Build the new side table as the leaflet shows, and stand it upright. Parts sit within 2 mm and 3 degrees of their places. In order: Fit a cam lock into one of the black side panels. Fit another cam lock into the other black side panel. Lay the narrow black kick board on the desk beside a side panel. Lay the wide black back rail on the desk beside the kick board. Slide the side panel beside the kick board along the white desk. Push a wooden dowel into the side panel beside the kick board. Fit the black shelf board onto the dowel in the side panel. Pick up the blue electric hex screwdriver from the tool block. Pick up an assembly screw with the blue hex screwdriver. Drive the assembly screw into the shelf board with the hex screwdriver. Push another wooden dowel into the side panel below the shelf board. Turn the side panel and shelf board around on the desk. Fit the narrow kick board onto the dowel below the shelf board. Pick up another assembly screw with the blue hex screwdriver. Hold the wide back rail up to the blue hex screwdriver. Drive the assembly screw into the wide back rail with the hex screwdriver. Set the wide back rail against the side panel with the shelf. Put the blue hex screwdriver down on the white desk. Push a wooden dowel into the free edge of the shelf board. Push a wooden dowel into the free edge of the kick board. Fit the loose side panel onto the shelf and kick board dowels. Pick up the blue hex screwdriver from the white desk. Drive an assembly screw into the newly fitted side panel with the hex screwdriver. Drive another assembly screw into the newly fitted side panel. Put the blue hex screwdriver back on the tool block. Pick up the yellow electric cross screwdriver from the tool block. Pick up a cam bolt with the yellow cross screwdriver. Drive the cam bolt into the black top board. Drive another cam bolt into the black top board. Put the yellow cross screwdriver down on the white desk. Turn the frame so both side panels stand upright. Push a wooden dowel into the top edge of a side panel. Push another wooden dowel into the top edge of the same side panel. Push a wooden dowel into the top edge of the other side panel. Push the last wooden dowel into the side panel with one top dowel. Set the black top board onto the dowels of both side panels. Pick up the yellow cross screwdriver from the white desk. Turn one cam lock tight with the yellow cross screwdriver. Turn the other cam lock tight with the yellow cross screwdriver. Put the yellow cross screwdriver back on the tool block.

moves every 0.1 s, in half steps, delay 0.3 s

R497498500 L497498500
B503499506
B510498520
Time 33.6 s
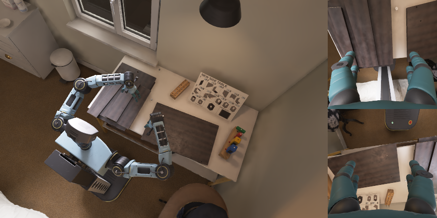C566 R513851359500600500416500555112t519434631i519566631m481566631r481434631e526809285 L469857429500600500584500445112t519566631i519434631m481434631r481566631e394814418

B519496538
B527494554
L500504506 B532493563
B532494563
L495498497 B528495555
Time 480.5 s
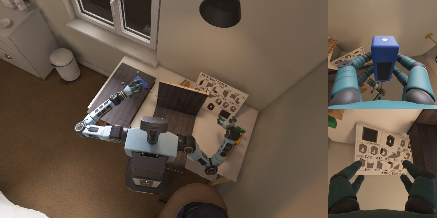C566 R645861386510564576401500513086t518449631i519551631m481551631r481448631e614884303 L487844444583474549479403485034t518527631i519477629m481476629r481527632e390868361

Li501551455m501551456r501444459 B503514488
Li501551455m501552456r501444459 B506528475
Li501551455m501552456r501444459 B510542462
Li501551455m501551456r501444459 B513552453
Li501551455m501551456r501444459 B515559447
Li501551455m501551456r501444459 B515560445
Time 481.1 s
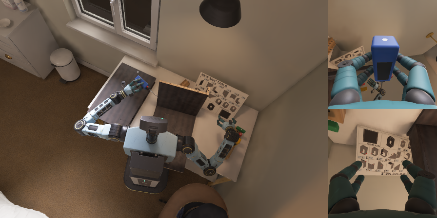C566 R643862383512564576401499517086t518449631i519551631m481551631r481448631e608884301 L488843446585475547479403485034t518527631i519477629m481476629r481527632e386868367

Li501551455m501552456r501444459 B514557447
Li501551455m501552456r501444459 B512550454
Li501551455m501551456r501444459 B510540464
Li501551455m501551456r501444459 B506526477
Li501551455m501551456r501444459 B504512490
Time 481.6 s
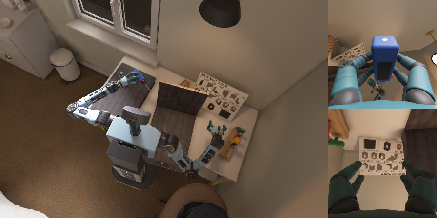C566 R625861372525564572405500532086t518449631i519551631m481551631r481448631e576884296 L482844459591474532476403489034t518527631i519477629m481476629r481527632e369868400

Li501551455m501552456r501444459 B509508498
Li501551455m501552456r501444459 B520513501
Li501551455m501551456r501444459 B528519501
Li501551455m501551456r501444459 B528519500
Li501551455m501551456r501444459 B518513500
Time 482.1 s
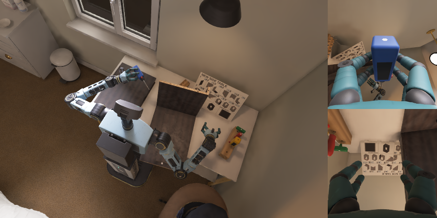C566 R616861367531564570409500541086t518449631i519551631m481551631r481448631e562884296 L481843467594474524476403491034t518527631i519477629m481476629r481527632e364868416

Li501551455m501552456r501444459
Li501551455m501552456r501444459
Li501551455m501551456r501444459
Li501551455m501551456r501444459
Li501551455m501551456r501444459
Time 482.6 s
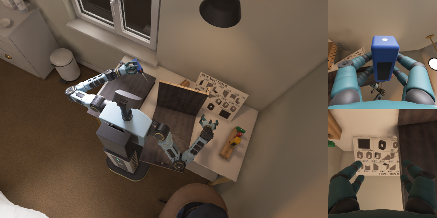C566 R613861382532565569409501541086t518449631i519551631m481551631r481448631e560884309 L478844482594474524475403492034t518527631i519477629m481476629r481527632e361868428

Li501551455m501552456r501444459
Li501551455m501552456r501444459
Li501551455m501551456r501444459
Li501551455m501551456r501444459
Li501551455m501551456r501444459
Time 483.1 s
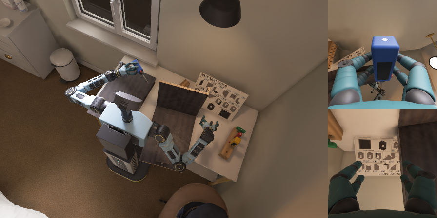C566 R613861380531565570409500541086t518449631i519551631m481551631r481448631e560884309 L479844480594474524476403491034t518527631i519477629m481476629r481527632e362868428

Li501551455m501552456r501444459
Li501551455m501552456r501444459
Li501551455m501551456r501444459
L500498506504498499500i501551455m501551456r501444459
L500498518512496498500i501551455m501551456r501444459
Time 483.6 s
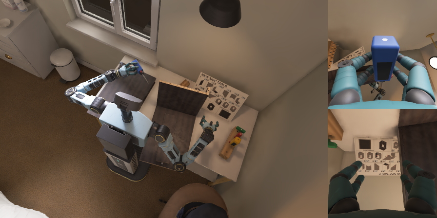C566 R613861380531564570409500541086t518449631i519551631m481551631r481448631e560884309 L479844480594474524476403491034t518527631i519477629m481476629r481527632e362868428

L504498536522492495500i501551455m501552456r501444459
L510500549530490496500i501551455m501552456r501444459
L525506555539490496500i501551455m501551456r501444459
L543512555541492499500i501551455m501551456r501444459
L564516545544494502500i501551455m501551456r501444459
L584518534545498507500i501551455m501551456r501444459
